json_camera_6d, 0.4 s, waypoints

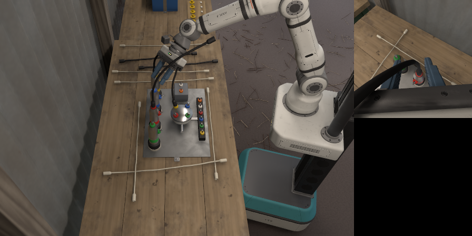R -74 -157 1270, -56 80 22, -65 -59 47, 40. Base. Camera 2057, 0 -63 -77
{"arm": {"position": [-0.074, -0.157, 1.270], "rotation": [-0.510, -0.121, -0.852, -0.650, -0.594, 0.474], "gripper": 0.040}, "base": [0.000, 0.000, 0.000]}

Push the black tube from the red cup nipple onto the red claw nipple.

{"arm": {"position": [-0.073, -0.176, 1.175], "rotation": [-0.490, -0.145, -0.860, -0.629, -0.624, 0.464], "gripper": 0.040}, "base": [0.000, 0.000, 0.000]}
